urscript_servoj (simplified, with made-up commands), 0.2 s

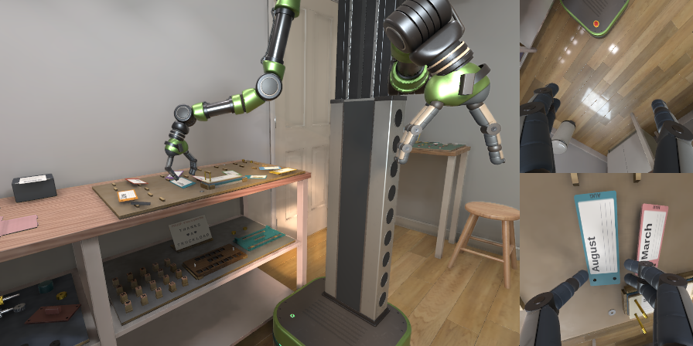R joints 38 6 73 20 -57 136, 432 -474 61, -19 -1 -98, -98 3 19, 50, tips 0 -34 145, 12 33 147, -12 33 147. L joints 22 -12 116 -42 -110 -89, 321 391 214, 0 0 -100, -58 82 0, 126, tips 0 75 145, 12 -74 147, -12 -74 147. Torso joints 839. Base. Camera 872 527 295, -63 -74 -22, -76 65 -3
right: servoj([0.6568, 0.1091, 1.2807, 0.3405, -0.9885, 2.3743])
right: rq_move(154)
right: set_thumb([0.000, -0.034, 0.145])
right: set_index([0.012, 0.033, 0.147])
right: set_middle([-0.012, 0.033, 0.147])
left: servoj([0.3811, -0.2017, 2.0316, -0.7286, -1.9180, -1.5607])
left: rq_move(0)
left: set_thumb([0.000, 0.075, 0.145])
left: set_index([0.012, -0.074, 0.147])
left: set_middle([-0.012, -0.074, 0.147])
set_torso([0.839])
set_base([0.000, 0.000, 0.0000])

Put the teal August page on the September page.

right: servoj([0.6560, 0.1178, 1.2493, 0.3452, -0.9667, 2.3660])
right: set_thumb([0.000, -0.034, 0.146])
